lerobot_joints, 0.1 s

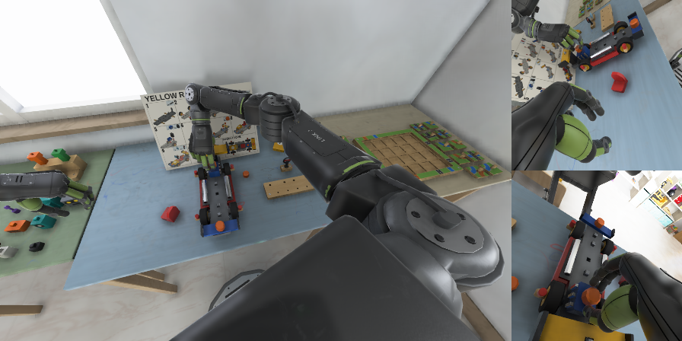R joints 83 13 -91 39 119 -104 -123, 526 -123 115, 0 0 -100, -87 49 0, 29, tips 16 26 124, 24 70 125, 6 69 125, -10 41 65, -21 39 59. L joints 83 54 -81 80 118 -77 -66, 504 252 179, 0 1 -100, -2 100 1, 33, tips 16 -23 124, 24 -70 126, 6 -71 125, -10 -41 66, -21 -39 59. Torso joints 366. Base. Camera 88 -39 588, 53 -33 -78, -53 -85 0
{"right_j1.pos": 83.3, "right_j2.pos": 12.9, "right_j3.pos": -91.1, "right_j4.pos": 38.6, "right_j5.pos": 118.5, "right_j6.pos": -104.2, "right_j7.pos": -122.7, "right_grip.pos": 30, "right_thumb_x.pos": 15.5, "right_thumb_y.pos": 25.6, "right_thumb_z.pos": 124.0, "right_index_x.pos": 23.5, "right_index_y.pos": 70.1, "right_index_z.pos": 124.8, "right_middle_x.pos": 6.2, "right_middle_y.pos": 69.4, "right_middle_z.pos": 124.8, "right_ring_x.pos": -9.8, "right_ring_y.pos": 40.5, "right_ring_z.pos": 65.4, "right_little_x.pos": -21.1, "right_little_y.pos": 39.3, "right_little_z.pos": 59.3, "left_j1.pos": 83.1, "left_j2.pos": 53.9, "left_j3.pos": -80.6, "left_j4.pos": 80.1, "left_j5.pos": 118.3, "left_j6.pos": -76.7, "left_j7.pos": -66.1, "left_grip.pos": 34, "left_thumb_x.pos": 15.5, "left_thumb_y.pos": -22.9, "left_thumb_z.pos": 124.4, "left_index_x.pos": 24.0, "left_index_y.pos": -70.3, "left_index_z.pos": 125.6, "left_middle_x.pos": 5.9, "left_middle_y.pos": -70.7, "left_middle_z.pos": 125.5, "left_ring_x.pos": -9.8, "left_ring_y.pos": -40.6, "left_ring_z.pos": 65.8, "left_little_x.pos": -21.4, "left_little_y.pos": -39.3, "left_little_z.pos": 59.4, "t1.pos": 365.9, "forward.pos": 0.0, "left.pos": 0.0, "turn_left.pos": 0.0}

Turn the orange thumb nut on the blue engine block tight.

{"right_j1.pos": 82.9, "right_j2.pos": 13.0, "right_j3.pos": -91.1, "right_j4.pos": 38.6, "right_j5.pos": 118.3, "right_j6.pos": -103.9, "right_j7.pos": -122.8, "right_grip.pos": 27, "right_thumb_x.pos": 15.5, "right_thumb_y.pos": 29.3, "right_thumb_z.pos": 123.5, "right_index_x.pos": 23.5, "right_index_y.pos": 68.4, "right_index_z.pos": 124.8, "right_middle_x.pos": 6.2, "right_middle_y.pos": 68.0, "right_middle_z.pos": 124.8, "right_ring_x.pos": -9.8, "right_ring_y.pos": 40.0, "right_ring_z.pos": 64.6, "right_little_x.pos": -21.1, "right_little_y.pos": 38.7, "right_little_z.pos": 58.5, "left_j1.pos": 83.1, "left_j2.pos": 53.9, "left_j3.pos": -80.6, "left_j4.pos": 80.1, "left_j5.pos": 118.3, "left_j6.pos": -76.7, "left_j7.pos": -66.1, "left_grip.pos": 34, "left_thumb_x.pos": 15.6, "left_thumb_y.pos": -23.1, "left_thumb_z.pos": 124.4, "left_index_x.pos": 24.0, "left_index_y.pos": -70.4, "left_index_z.pos": 125.6, "left_middle_x.pos": 5.9, "left_middle_y.pos": -70.8, "left_middle_z.pos": 125.5, "left_ring_x.pos": -9.8, "left_ring_y.pos": -40.6, "left_ring_z.pos": 65.8, "left_little_x.pos": -20.8, "left_little_y.pos": -39.4, "left_little_z.pos": 58.8, "t1.pos": 365.9, "forward.pos": 0.0, "left.pos": 0.1, "turn_left.pos": 0.0}
